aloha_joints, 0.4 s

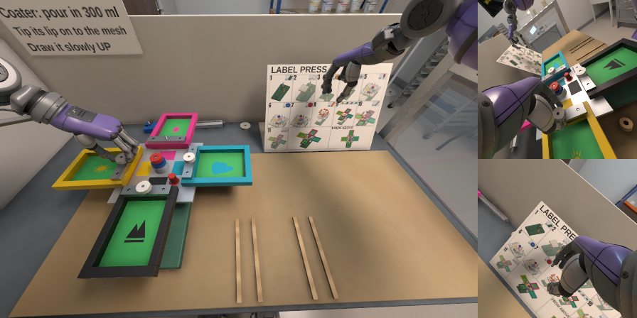R joints 142 59 -109 86 93 -55 14, 618 -304 229, 0 0 -100, 97 25 0, 39, tips 15 20 124, 24 73 125, 6 74 125, -10 40 66. L joints 137 73 -112 98 128 -68 -68, 460 290 154, 0 0 -100, -12 99 0, 22, tips 16 -29 124, 24 -66 126, 6 -66 125, -10 -43 56. Torso joints 388. Base. Head -3 50. Camera 177 -4 463, 65 -3 -76, -4 -100 0
[2.392, 1.279, -1.949, 1.712, 2.235, -1.180, -1.181, 0.23, 0.016, -0.029, 0.124, 0.024, -0.066, 0.126, 0.006, -0.066, 0.125, -0.010, -0.043, 0.056, 2.482, 1.024, -1.907, 1.507, 1.629, -0.958, 0.240, 0.41, 0.015, 0.020, 0.124, 0.024, 0.073, 0.125, 0.006, 0.074, 0.125, -0.010, 0.040, 0.066, 0.388, 0.000, 0.000, 0.000, -0.044, 0.868]

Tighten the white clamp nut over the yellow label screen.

[2.302, 0.970, -1.916, 1.392, 2.314, -1.694, -1.980, 0.07, 0.015, -0.042, 0.121, 0.022, -0.058, 0.123, 0.006, -0.058, 0.122, -0.010, -0.043, 0.056, 2.479, 1.023, -1.908, 1.507, 1.629, -0.955, 0.239, 0.41, 0.015, 0.019, 0.124, 0.024, 0.073, 0.125, 0.006, 0.074, 0.125, -0.010, 0.040, 0.066, 0.389, 0.000, 0.000, 0.000, -0.045, 0.868]
